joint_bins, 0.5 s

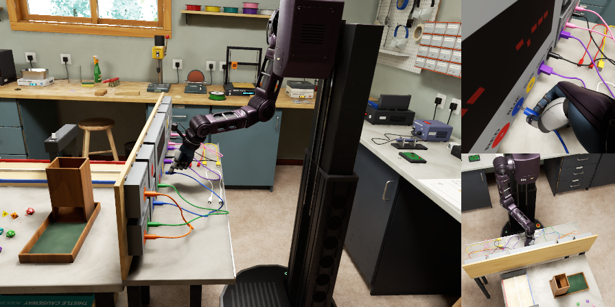R joints 6 2 -28 83 -14 -69 133, 458 -36 79, 45 50 -74, 9 -85 -52, 2, tips 17 29 104, 13 50 105, 6 38 54, -8 35 48, -18 35 44. Torso joints 871. Base. Camera 360 1085 611, -9 -92 -38, -100 8 6

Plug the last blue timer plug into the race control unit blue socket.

131 127 129 124 129 129 127 0 128 128 128 128 128 128 128 128 128 128 128 129 128 128 128 128 128 128 128
